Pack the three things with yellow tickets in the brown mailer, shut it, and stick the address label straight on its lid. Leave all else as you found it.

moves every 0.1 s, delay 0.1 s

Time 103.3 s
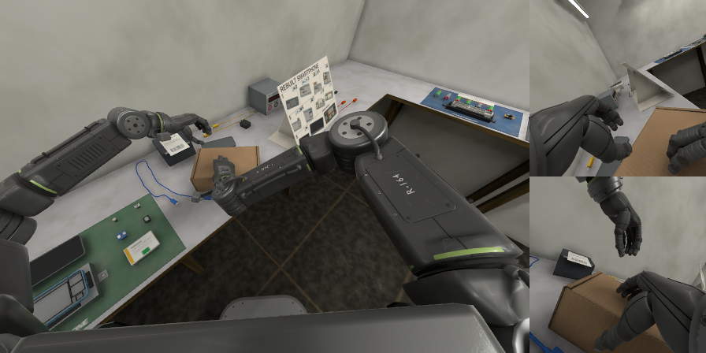C550 R462612345465585539496456590065t513500605i517578606m504578605r490578603l477574591e548552314 L454591367540591514454533418028t512481604i518440605m503440605r489440602l477438592e387567278

R547476503497502494500t500504500i500499500m500499500r500496500e539472500 L502499499e502500503
R558479504496503493500t500499500i500500499m500498500e548471497
R564481504496503492500t500500499m500499500r500498500e552471493
R567482504495504491500t500509500i500495500m500497500e553472489
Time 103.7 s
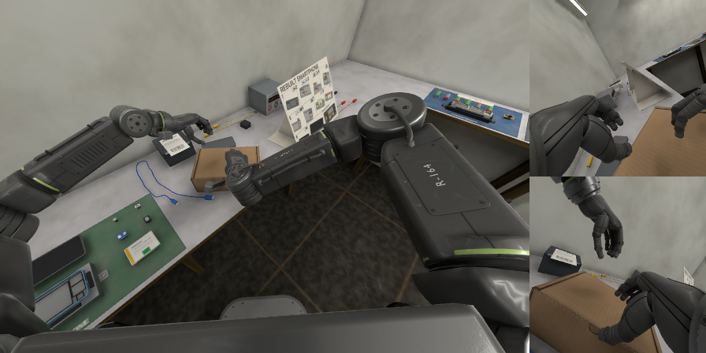C550 R478605346471588537495460591054t513506605i517573605m504573605r490572602l477573592e563543313 L454591367540591514453533418028t512481604i518440605m503440605r489440602l477438592e387567279

R568482504495504490500t499500500i500498501e554471484
R568483505495504490500t500503500i500497500e554473480
R568483505495504491500t500498500i500501500e553476476
R569483505495504491500i500501500e553478472
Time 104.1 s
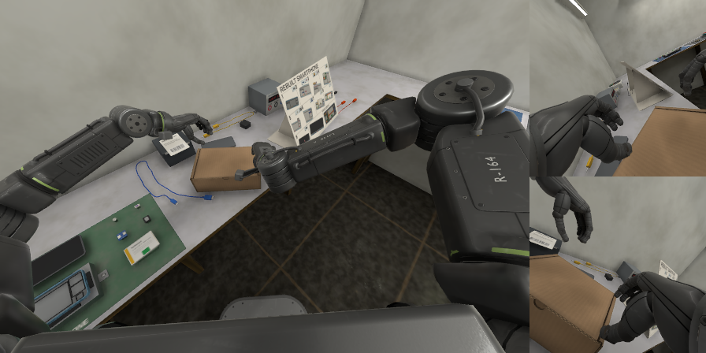C550 R500599348482593533495465594048t513509605i517569605m504571605r490572602l477573592e581533307 L454591367540591514453533418028t512481604i518440605m503440605r489440602l477438592e387567279

R568483504495504491500i500501500e551479469
R566483504496504491500e545483468
R561484504496503491500e540487468
R550487503497503493500
